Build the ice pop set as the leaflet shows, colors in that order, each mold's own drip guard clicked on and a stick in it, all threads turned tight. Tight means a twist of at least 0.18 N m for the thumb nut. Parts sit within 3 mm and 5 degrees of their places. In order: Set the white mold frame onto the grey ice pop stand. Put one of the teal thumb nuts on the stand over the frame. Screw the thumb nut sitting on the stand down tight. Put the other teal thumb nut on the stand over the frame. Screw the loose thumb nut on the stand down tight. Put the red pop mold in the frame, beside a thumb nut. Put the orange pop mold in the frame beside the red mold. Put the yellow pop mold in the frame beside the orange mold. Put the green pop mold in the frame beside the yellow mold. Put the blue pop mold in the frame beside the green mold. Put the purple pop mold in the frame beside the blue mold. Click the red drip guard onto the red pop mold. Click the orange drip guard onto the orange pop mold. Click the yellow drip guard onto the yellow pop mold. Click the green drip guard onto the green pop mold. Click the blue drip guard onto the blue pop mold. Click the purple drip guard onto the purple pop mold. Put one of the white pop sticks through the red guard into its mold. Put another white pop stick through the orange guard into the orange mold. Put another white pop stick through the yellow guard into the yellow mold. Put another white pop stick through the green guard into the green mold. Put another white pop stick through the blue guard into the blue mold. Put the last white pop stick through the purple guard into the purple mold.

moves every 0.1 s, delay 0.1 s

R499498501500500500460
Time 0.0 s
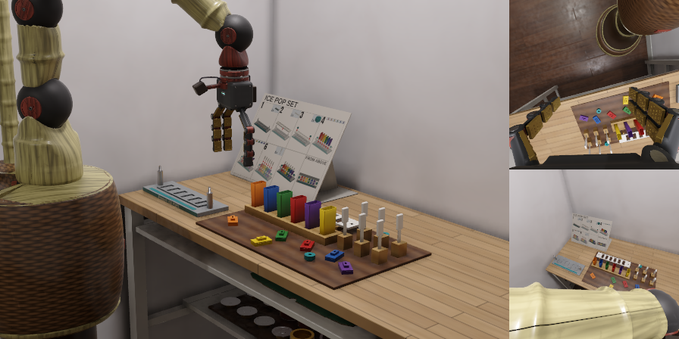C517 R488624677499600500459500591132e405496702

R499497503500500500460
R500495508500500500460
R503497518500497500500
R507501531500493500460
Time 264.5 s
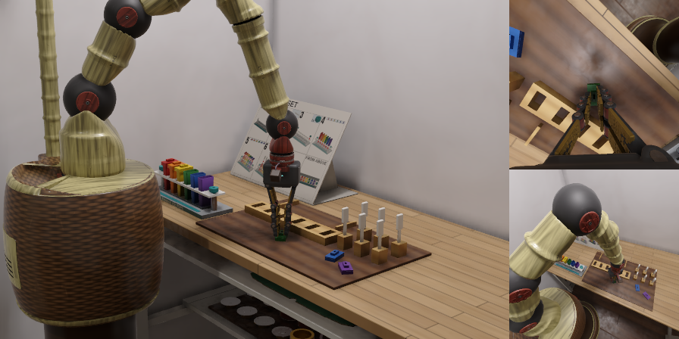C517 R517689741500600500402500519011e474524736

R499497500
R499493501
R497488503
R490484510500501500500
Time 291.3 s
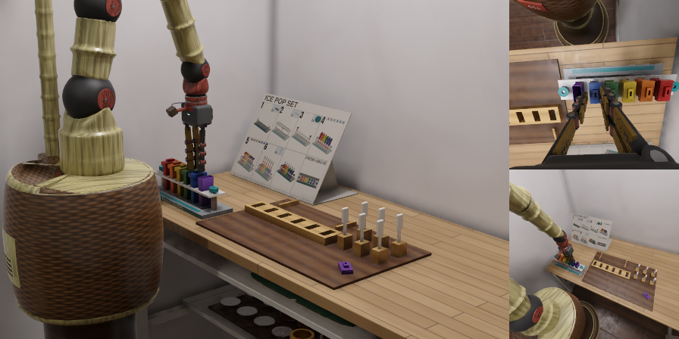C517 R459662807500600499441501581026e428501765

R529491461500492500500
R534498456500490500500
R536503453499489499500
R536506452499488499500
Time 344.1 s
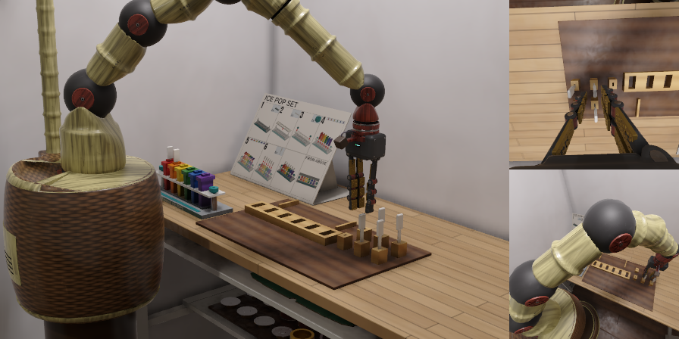C517 R566662711499600500438499579030e483528719

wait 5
R498503500500500500496
R498509500
R498516501500501499500
R499518501
R498514501
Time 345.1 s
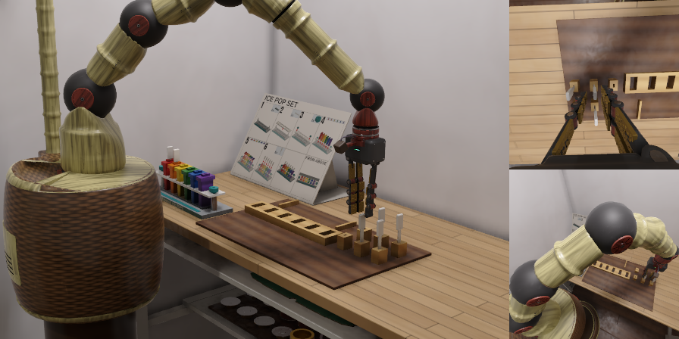C517 R566667711500600500439500579029e485531719

R499508500
R499502500
R498500500
hold
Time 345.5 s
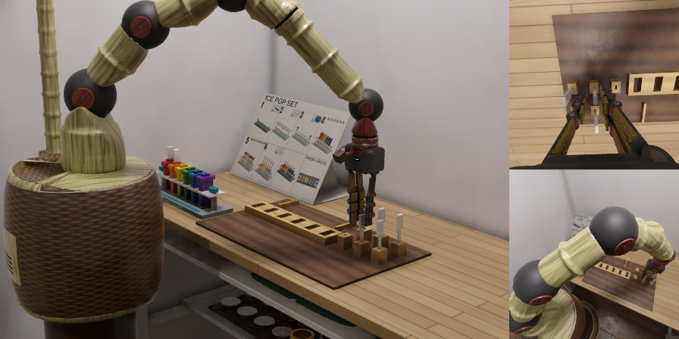C517 R566671711500600500439500579026e486532719

R498499501500500500474
hold
hold
hold
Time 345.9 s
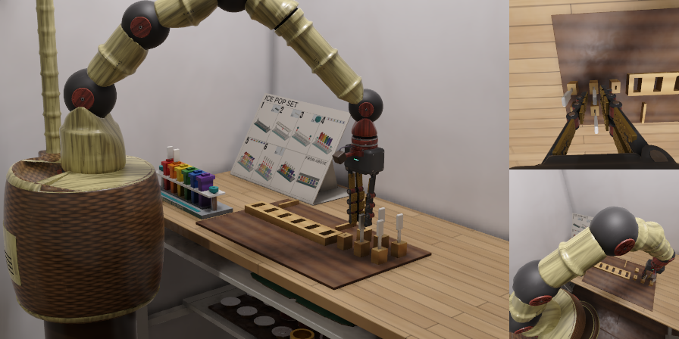C517 R566671711500600500439500579024e486532719

hold
hold
hold
hold
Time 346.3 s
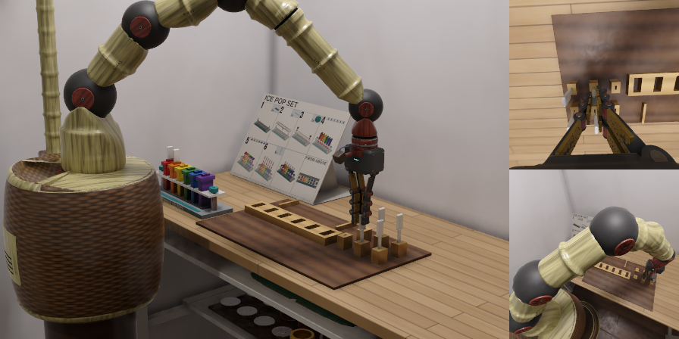C517 R566671711500600500439500579007e486532719

hold
hold
R499495500
R499490500
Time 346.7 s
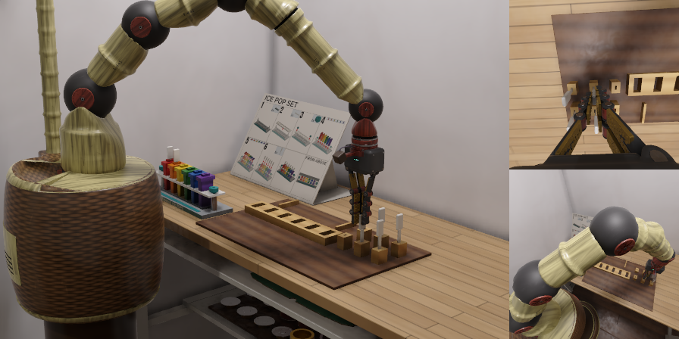C517 R566671711500600500439500579007e486532719

R499482500
R498476501
R496473503
R492477506
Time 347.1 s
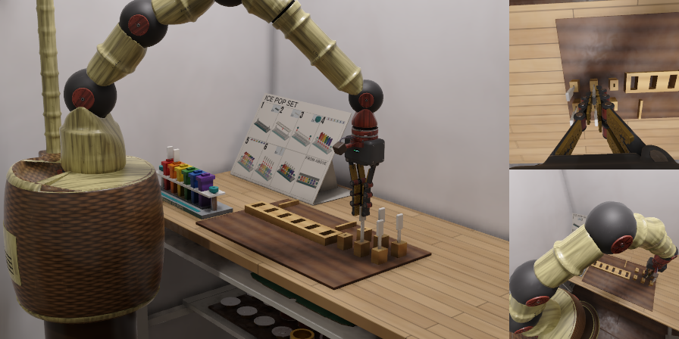C517 R565663711500600500439500579007e483527719

R485481514
R476485523
R468486530
R462488535
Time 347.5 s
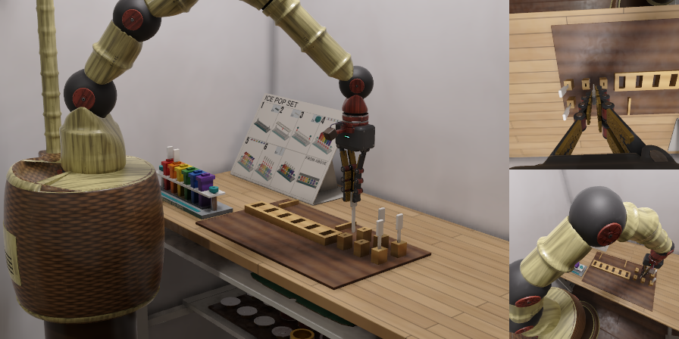C517 R557657720501600500439500579007e475519724

R460489537
R459490538
R458491539
R458491539
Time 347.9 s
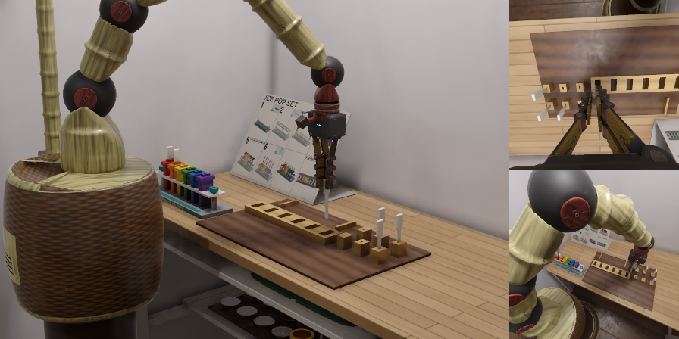C517 R541653735501600500439501579007e464511731

R457491540
R458491540
R458491540500501501500
R458491539
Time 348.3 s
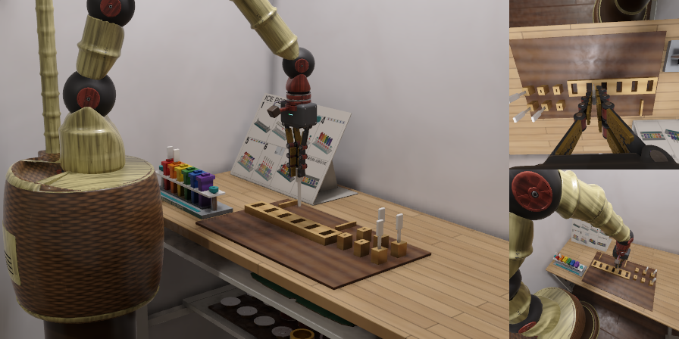C517 R524650751501600499439501579007e453504738

R458491539
R458491539
R457491539
R458491539
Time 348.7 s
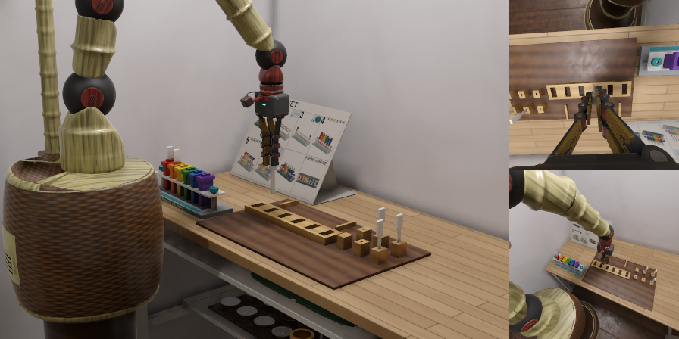C517 R507647767501600498440502580007e441499744

R458491539
R458491539
R458491539
R458491539501501501500
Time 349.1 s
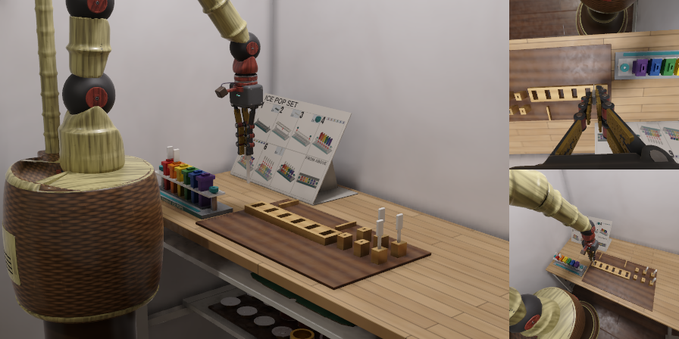C517 R490644783501600498440502580007e430496748

R459491539
R458491538
R458491538
R458491539
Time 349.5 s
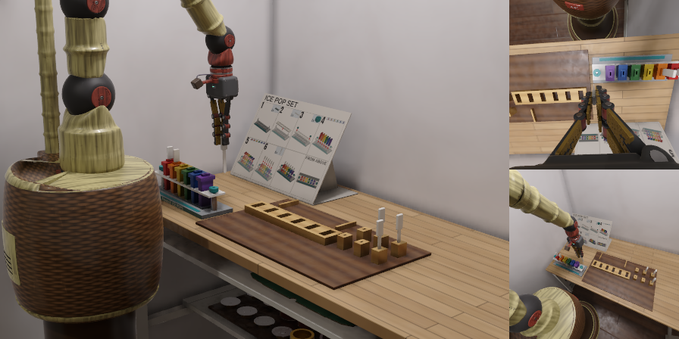C517 R474641799502600498440503580007e421494751

R459491539
R460491538
R462493535
R466495532
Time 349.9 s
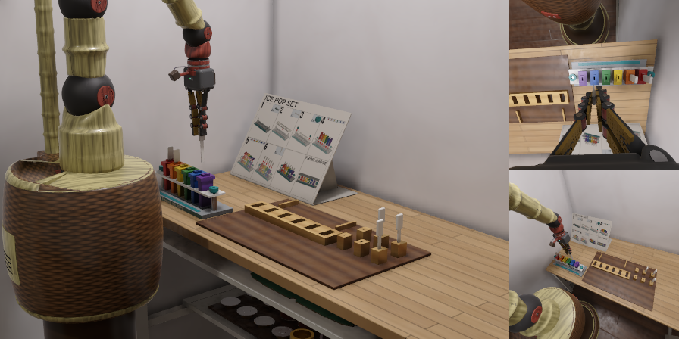C517 R458638815502600498440503580007e416494755

R471497527
R476499522
R483502515
R491503508
